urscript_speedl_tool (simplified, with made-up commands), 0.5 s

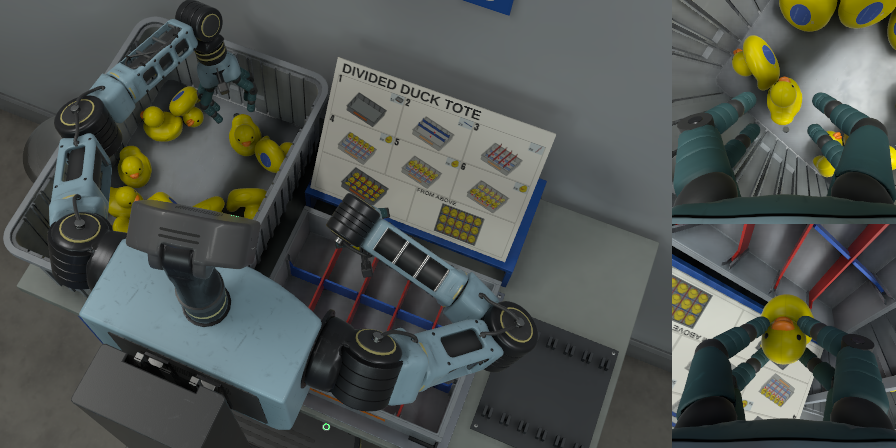R 31 1492 665, 9 94 34, -98 15 -14, 25, tips 19 -21 130, 19 20 131, -19 21 131, -19 -22 131. L -234 1549 972, 19 95 -26, -95 10 -31, 53, tips 18 35 131, 19 -34 131, -19 -34 131, -19 34 131. Base. Camera 1699, -1 91 41, 100 1 0

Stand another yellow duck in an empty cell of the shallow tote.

right: speedl(in_tool([0.095, -0.058, 0.042, 0.16, 0.19, 0.76]), a=5)
right: rq_move(231)
right: set_thumb([0.000, 0.000, 0.000])
right: set_index([0.000, 0.000, 0.000])
right: set_middle([0.000, 0.000, 0.000])
right: set_ring([0.000, 0.000, 0.000])
left: speedl(in_tool([-0.003, 0.000, 0.029, -0.02, -0.03, 0.05]), a=5)
left: rq_move(135)
left: set_thumb([0.000, 0.000, 0.000])
left: set_index([0.000, 0.000, 0.000])
left: set_middle([0.000, 0.000, 0.000])
left: set_ring([0.000, 0.000, 0.000])
set_base([0.000, 0.000, 0.000])
